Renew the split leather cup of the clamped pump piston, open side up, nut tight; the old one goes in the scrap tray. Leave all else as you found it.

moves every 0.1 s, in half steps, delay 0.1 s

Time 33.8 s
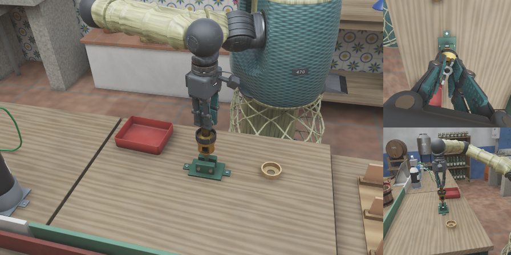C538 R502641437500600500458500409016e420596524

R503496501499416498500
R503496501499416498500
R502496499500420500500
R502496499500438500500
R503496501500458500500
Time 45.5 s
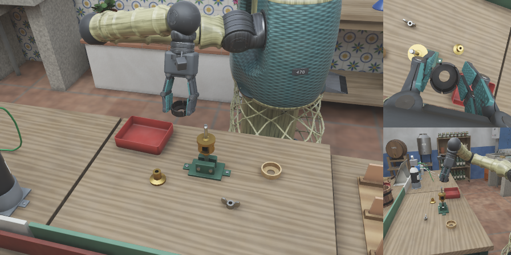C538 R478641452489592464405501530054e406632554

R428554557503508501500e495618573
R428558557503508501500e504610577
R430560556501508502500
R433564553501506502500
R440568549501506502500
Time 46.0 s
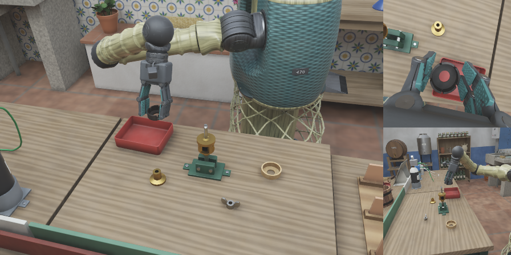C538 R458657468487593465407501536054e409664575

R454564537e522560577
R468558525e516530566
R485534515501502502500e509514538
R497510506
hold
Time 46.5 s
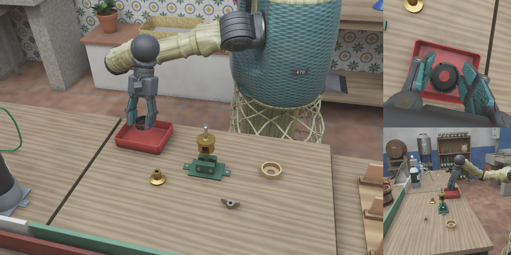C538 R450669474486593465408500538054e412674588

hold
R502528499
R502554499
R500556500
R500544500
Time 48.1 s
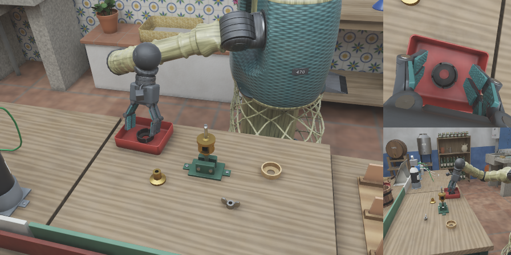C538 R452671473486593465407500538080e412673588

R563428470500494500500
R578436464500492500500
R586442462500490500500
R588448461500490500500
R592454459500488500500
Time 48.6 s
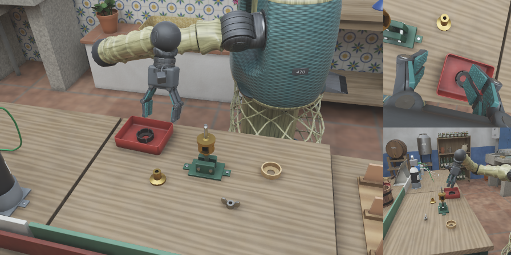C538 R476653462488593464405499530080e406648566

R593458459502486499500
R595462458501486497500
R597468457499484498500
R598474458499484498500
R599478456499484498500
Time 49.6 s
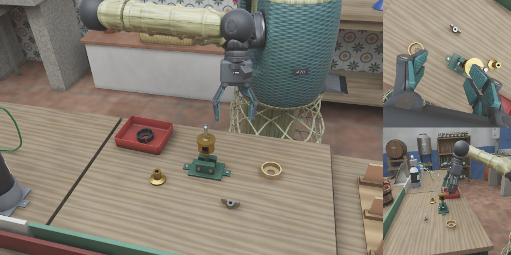C538 R527643439498593463400499502080e423593519

R592540459499488498500
R580560463499490498500
R568576470496490497500
R549588477498492496500
R530592484499492498500
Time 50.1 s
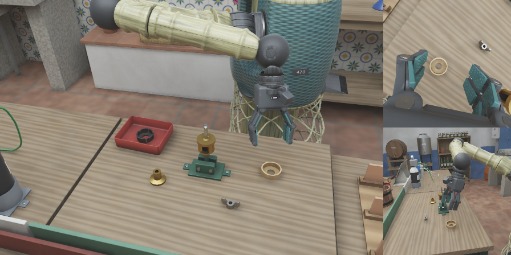C538 R548660431502593463400500493080e437589498

R514578493e507532469
R506558499499496498500
R503532501
R500510500
hold
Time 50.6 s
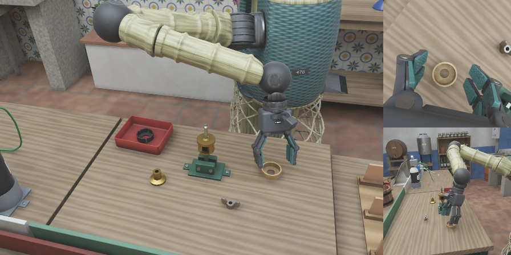C538 R550673429504593463400500490080e439594493

hold
R499522498
R498544496
R498546496
R500532500
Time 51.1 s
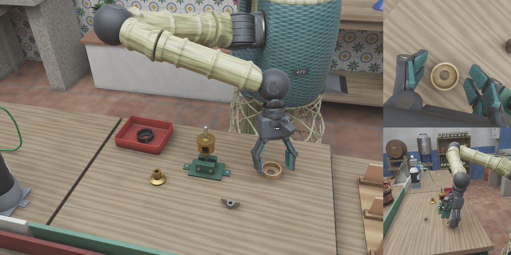C538 R550681429504593463401500490080e439596491

R501516502
hold
R500500500
R500500500498500501472
hold
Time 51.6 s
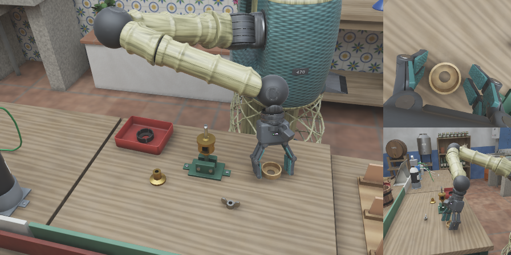C538 R549683429504593463400500490079e439597491

R501498502
hold
hold
hold
R497466499500502500500
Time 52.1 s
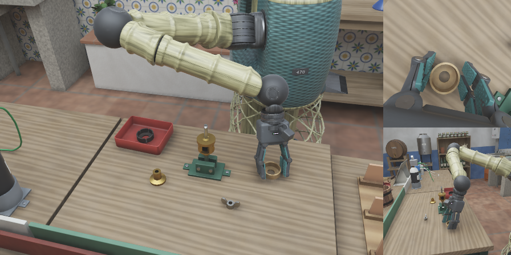C538 R549683429504593462401500490054e439597491

R491432500500504500496
R478410505500508500500
R460404505500512500500e472484550
R445406506502514499500e465492559
R432412508503518501500e464496561
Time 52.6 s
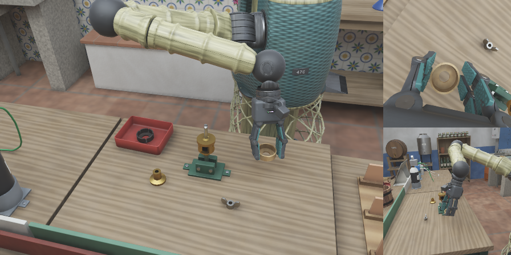C538 R539657430501593463400501500054e432592503

R425418507501522502500
R421426509499522503500
R414430508501522502500
R409436511501520502500
R406446510501516502500
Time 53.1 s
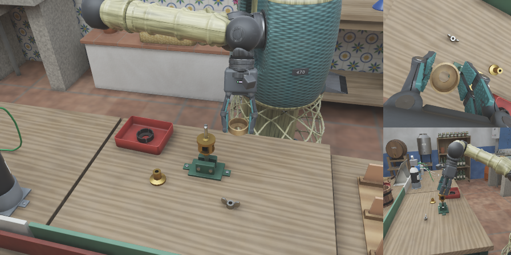C538 R518639433494593463402501518054e422595521

R411460510501512502500
R429486507501510502500
R451508505
R476512501499504503500
hold
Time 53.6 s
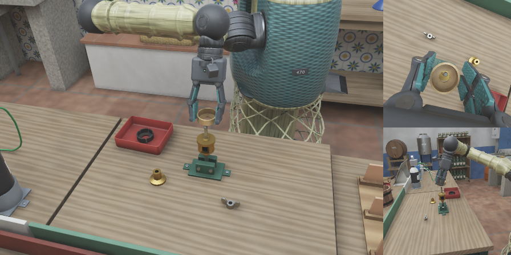C538 R501636434491593464403500525054e416603531

R501498502500500500500
hold
R500504500
R501522497
R502540499
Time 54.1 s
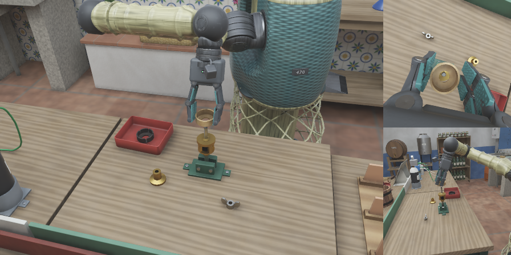C538 R501638434491593464403500525054e415604531

R500550500
R500552500
R500544500
R501532502
R501522502e497514499
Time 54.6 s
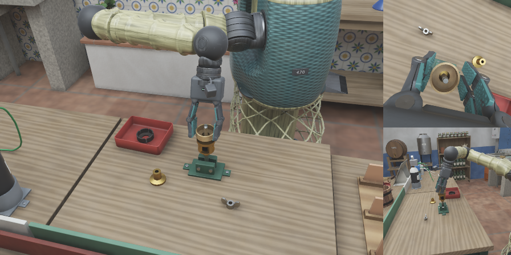C538 R501651434491593464403500525054e414608531

R503514501e498512496
hold
R500510500501500502520
R500506500500500500500
hold
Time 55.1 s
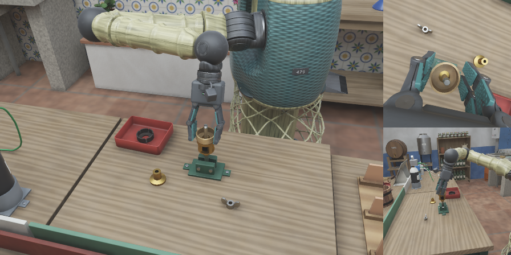C538 R501653434491593464403500525073e414610531

hold
R503496501
hold
hold
hold
R500470500
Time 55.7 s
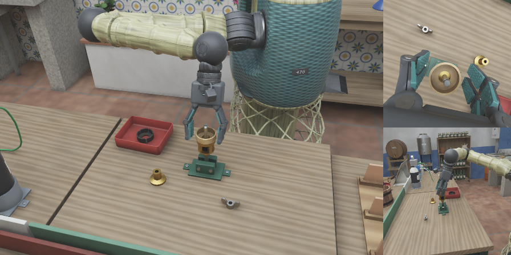C538 R501652434491593464403500525074e414610531

R500440500
R490424498500502500500
R472430494500504500500
R446462487500506500500
R426498482500510500486
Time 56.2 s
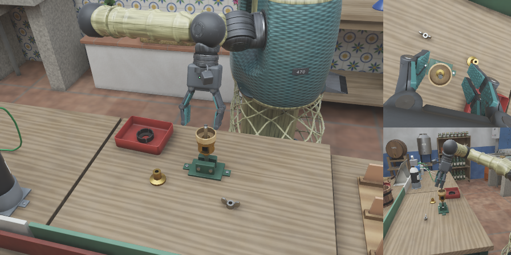C538 R496637433490593464404500527074e414608534

R417532482498512501500
R419554483499514503500
R424568483499514503500
R431576484498514501500
R440582488498512501500
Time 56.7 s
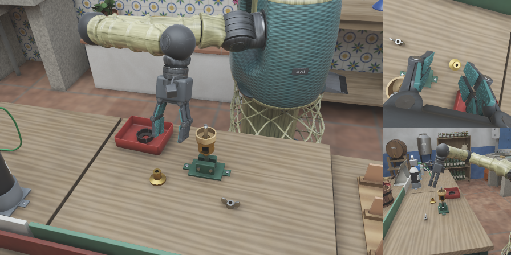C538 R474649428486592465408500538060e409621542

R450584490499510503500
R468576494499508503500
R483562498
R496534500
R501510502500502500500
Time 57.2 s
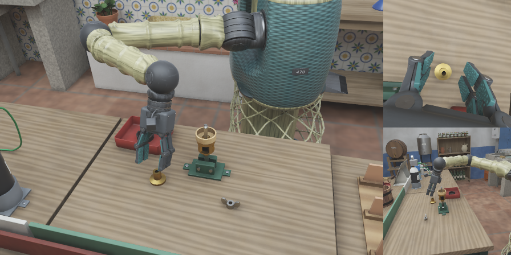C538 R464669426483592466410500544060e408628546

hold
R502498499
R502504499500500500488
R502522499
R502540499
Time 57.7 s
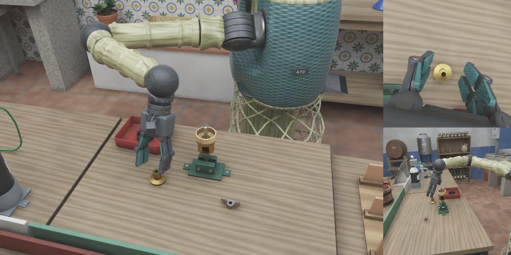C538 R464670426482592466411500545057e408628545

R502540499
R501532502
R501516502
hold
hold
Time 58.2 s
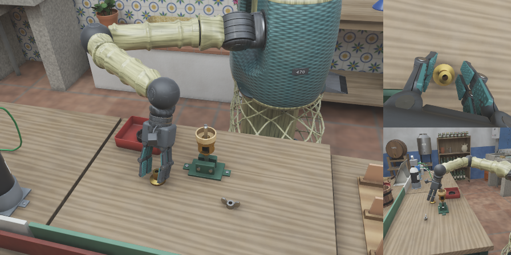C538 R464678426482592466411500545048e408629546

R502498499500498500460
R502498499500498500460
R503498501500500500460
R501498502500500500468
hold
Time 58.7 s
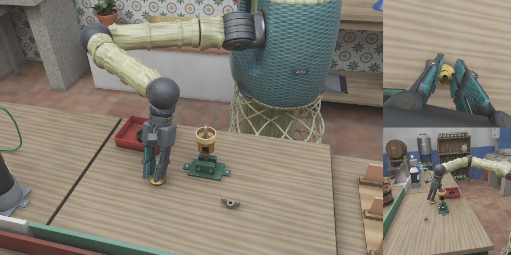C538 R464678426483592466410500545023e408629546

hold
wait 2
R503466501
R505434502500498500500
R514412502500496500500
R524400503500494500500
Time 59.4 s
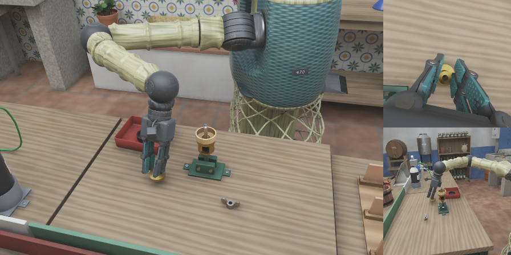C538 R465669426483592465410500543023e408627545

R535400507500490500500
R546404510500488500500
R557410514500488500500
R565416513501488502500e512454471
R574424516501488502500
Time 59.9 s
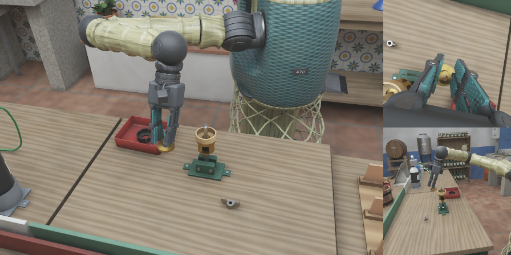C538 R477643429487592463406500535023e411616540

R579436518500488500500
R583450518500490500500
R582468519500492500500
R564494514
R539514509
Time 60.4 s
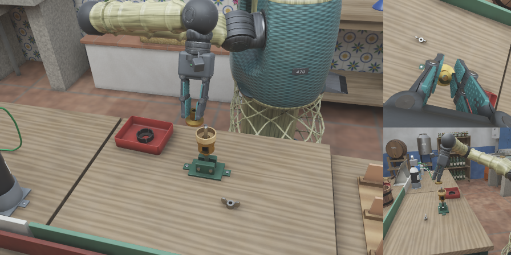C538 R498630434489592462403499526023e416603532

R516516505501498497500
R505506502
R503500501
hold
hold
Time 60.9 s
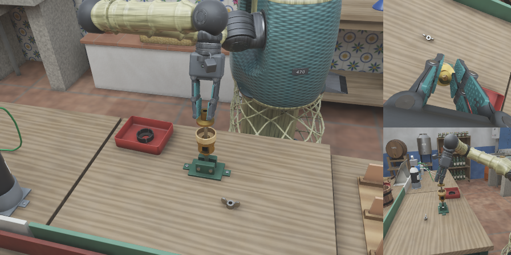C538 R501632435491592463403500525023e416603531

hold
R502504499
R502510499
R502514499
R500516500
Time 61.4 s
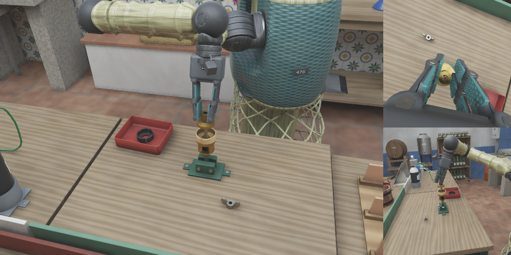C538 R501635434491592463403500525023e416603531

R501526502
R501534502
R502532499
R503528501
R503524501
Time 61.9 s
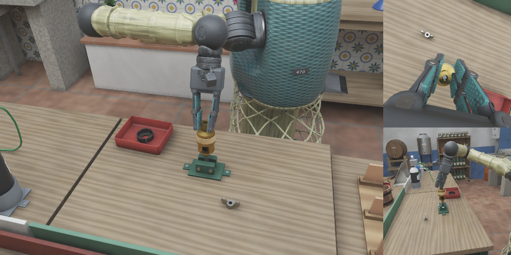C538 R501644434491592463403500525023e415606531

R501520502
R500516500
R500512500
R502510499
hold
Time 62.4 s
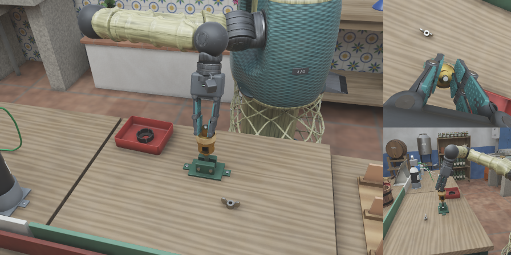C538 R501646434490592462403500525023e414607532

hold
R502502499
R500498500500500500522
R500496500
hold
R502498499
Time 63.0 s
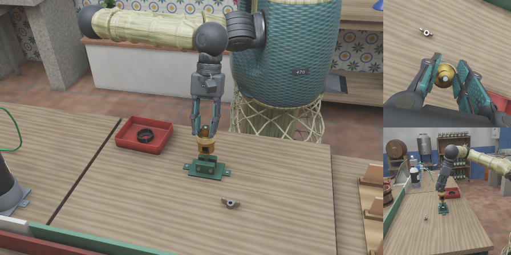C538 R501646434491592463403500525046e414607532

R502494499
R502474499
R503454496501498502500
R511456483504488503500
R521474462506478503514e518474466
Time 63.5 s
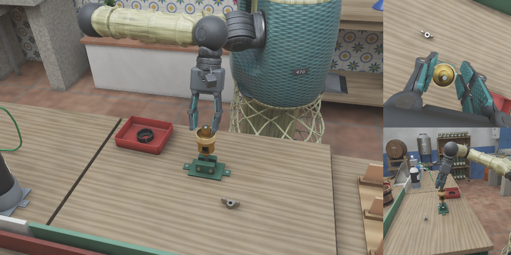C538 R502638433491593463402499521046e416603530

R528504441512462505500
R533528429514448506500
R533540433517440507500
R528542445517436507500
R524544454517434507500
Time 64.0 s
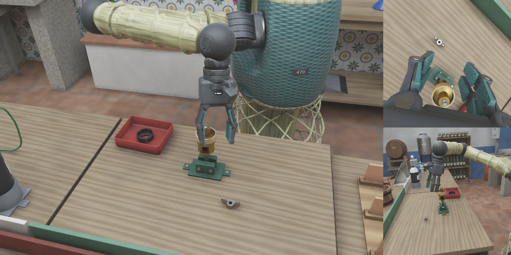C538 R509644417499597474403493478060e424597514

R520546460517434507500
R518550461515436508500
R519556463516436510500
R518570466518438509500e535514437
R516580469514446506500
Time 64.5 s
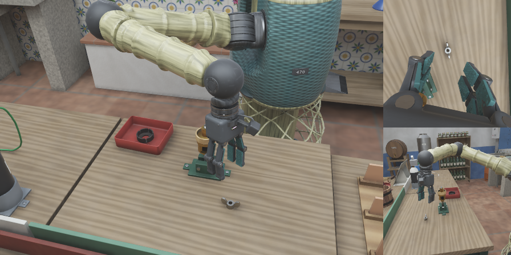C538 R515661405502600494439496421060e434597498

R510574479509460504500
R504558491506474503500
R504530498504486503500
hold
hold
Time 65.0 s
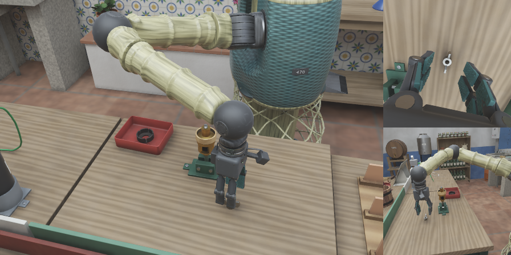C538 R517674402500600501459500409060e438601491

hold
R502524499500494500486
R502548499500488500500
R501550502
R501534502499498498500
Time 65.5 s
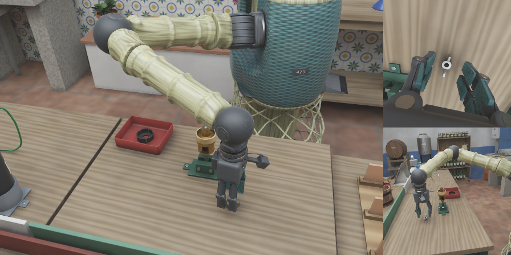C538 R517681402500600501463500407046e438603490

R501516502
hold
hold
R502498499500500500460
R502498499500500500460
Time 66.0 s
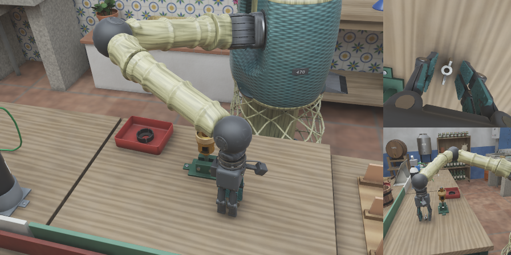C538 R516684402500600500464500407046e437604490

R503498501500500500460
R501498502500500500468
hold
hold
hold
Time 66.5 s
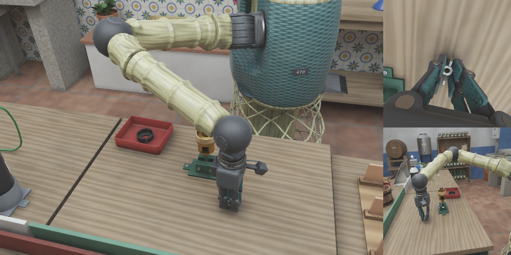C538 R516684402501600500464500407016e437604490

hold
R501470502499490503500
R499438503498478501500
R498418510500462500500
R495414516502446499500
R494420519502436499500e490490519
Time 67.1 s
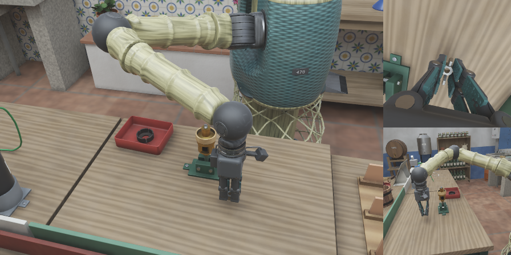C538 R516670403500600499485499401016e436600494

R491434522501434502500e488494520
R490446525500434500500e486498521
R492452524500434500500
R490456525500434500500
R490460525503436501500
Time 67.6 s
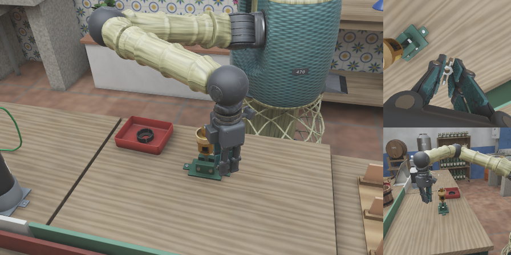C538 R513654410500600499547499412016e432599500

R490462528503436501500
R489462531500434500500
R488462533500434500500
R485462537500434500500
R484464542500434500500
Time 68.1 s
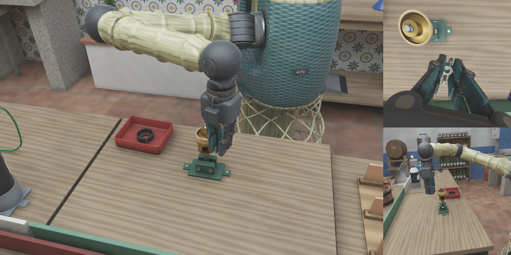C538 R510643418500600499590500456016e427599507

R479464551502434499500
R476466562503440501500e473524539
R475476565501448502500e469528545
R479498551500460500500
R486516534502474499500
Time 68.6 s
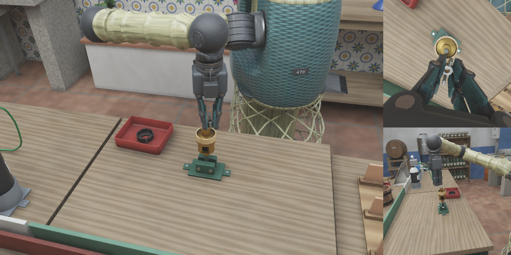C538 R503635434500600499599500511016e420605518

R497516515503488501500
R500506504
hold
R503498501500500500500
R502500499
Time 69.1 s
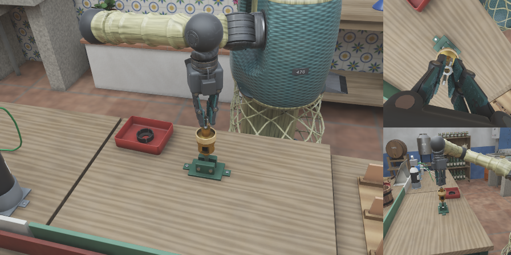C538 R502638437500600500598500519016e419607520

R502508499
R502516499
R500516500
R501512502500504500500
R502506499500520500500
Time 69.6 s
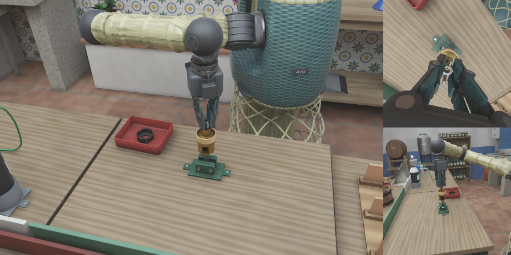C538 R502641437500600500598500519016e418608520

R502504499500540500500
R502504499500568500500
R502504499500590500500
R502504499500600500500
R502504499500602500500
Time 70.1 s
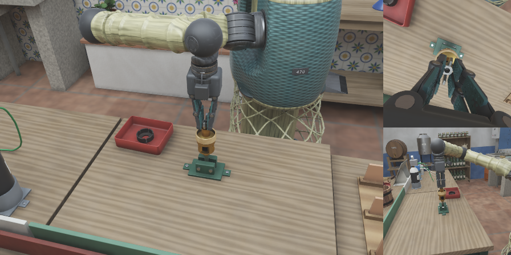C538 R502641437500600500592500462015e419606521

R502504499501602502500e500498500
R502504499501602502500
R502502499500602500500
R502502499500602500500
R502502499501602502500
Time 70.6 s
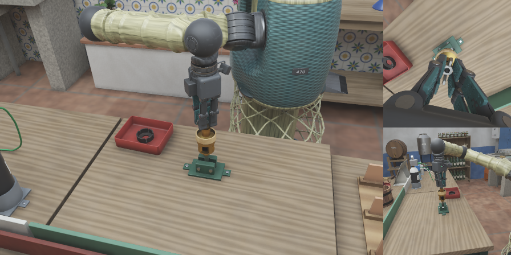C538 R502641437500600500512500401015e419604521

R502502499501602502500
R502502499500600500500e501496502
R502502499498602501500
R502502499499602503500
R502502499501602502500
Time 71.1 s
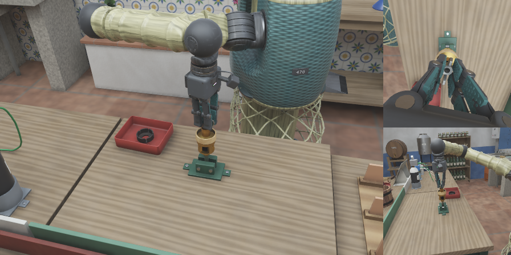C538 R502641437500600500432500427015e419602522

R502502499500602500500e501496502
R502502499498602501500
R502502499498602501500
R502502499498602501500
R502502499501602502500
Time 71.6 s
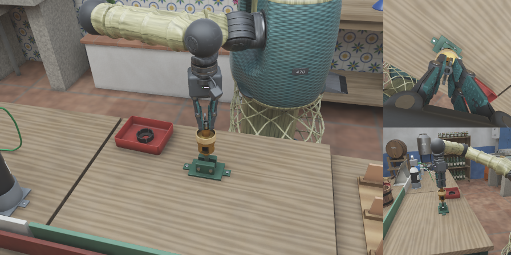C538 R502641437500600500403500524015e420600523

R502502499501602502500e501492502
R502502499498602501500
R502502499498600501500
R502502499501600502500
R502502499501602502500e503492501
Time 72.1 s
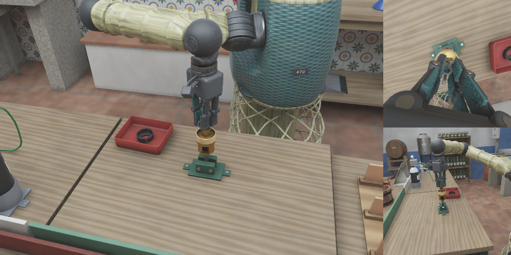C538 R502641437500600500455500589015e420596524

R502502499500602500500
R502502499500602500500
R502502499501602502500
R502502499501574502500
R502500499500540500500
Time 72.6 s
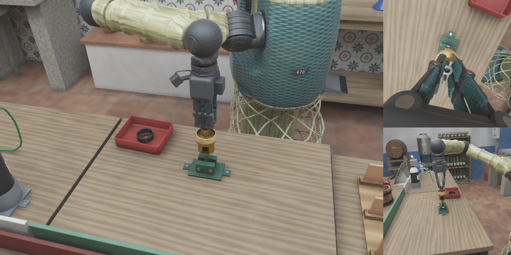C538 R502641437500600500545500589015e421593525

R502502499500518500500
R506502499500512500500e512466505
R506502499500512500500e524428519
R502502499500512500540e526424525
R500500500500508500540
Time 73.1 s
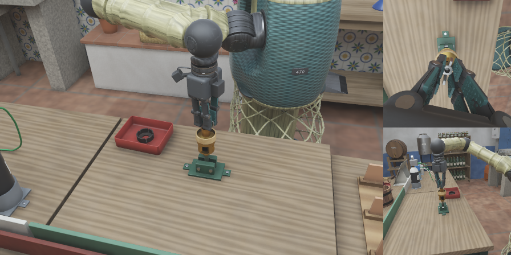C538 R502641437500600500561500580016e425582529

R500498500498502501540
R498500501500500500524
hold
hold
hold
